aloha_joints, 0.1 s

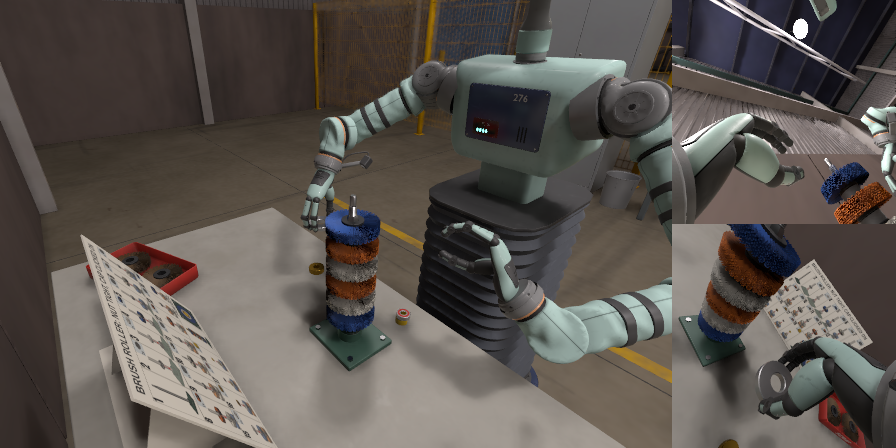R joints 42 48 -34 115 72 -96 66, 491 -170 205, -4 -1 -100, 95 32 -4, 50, tips 13 8 105, 20 70 105, 5 70 105. L joints 24 46 -33 89 -7 69 29, 473 156 291, 37 -93 0, 0 0 -100, 29, tips 13 -19 105, 21 -60 105, 6 -60 105. Torso joints 263. Base. Camera 914 438 585, -54 -70 -46, -79 61 0
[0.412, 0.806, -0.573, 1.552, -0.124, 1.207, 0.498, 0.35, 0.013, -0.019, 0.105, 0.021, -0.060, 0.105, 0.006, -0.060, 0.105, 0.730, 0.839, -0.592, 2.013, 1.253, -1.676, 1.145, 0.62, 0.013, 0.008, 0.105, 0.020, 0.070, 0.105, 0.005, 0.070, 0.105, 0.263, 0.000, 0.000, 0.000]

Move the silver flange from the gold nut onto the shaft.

[0.411, 0.806, -0.572, 1.548, -0.127, 1.218, 0.496, 0.35, 0.013, -0.018, 0.105, 0.021, -0.060, 0.105, 0.006, -0.060, 0.105, 0.900, 0.807, -0.608, 1.986, 1.376, -1.794, 1.247, 0.43, 0.014, 0.033, 0.101, 0.019, 0.057, 0.104, 0.005, 0.058, 0.102, 0.263, 0.000, 0.000, 0.000]
